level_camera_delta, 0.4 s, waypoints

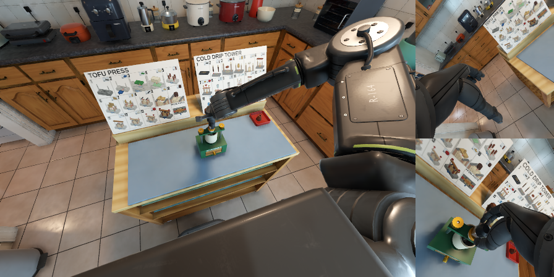R 16 464 415, 1 100 -2, -22 2 97, 35, tips 12 15 104, 20 63 105, 5 63 105, -8 34 55, -18 33 49. L -546 278 45, 0 100 0, 29 0 -96, 81, tips 13 10 103, 18 -89 104, 3 -89 105, -11 -90 102, -24 -88 86. Base. Head -17 54. Camera 1464, 0 81 58, 100 0 0

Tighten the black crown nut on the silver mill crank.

R503499502500403501501t500500500i500499500m500501500r500500501l501500500 L500500500 B500500500
